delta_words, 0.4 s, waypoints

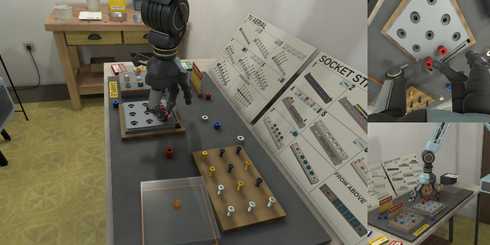R -27 402 565, 2 100 4, 49 -5 87, 14, tips 0 -20 176, 30 95 176, 0 17 178, -30 94 176. Camera 483, 5 61 79, 100 -7 0

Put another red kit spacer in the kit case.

R down 6 close 1t500499500i500501500m500501500r500500500
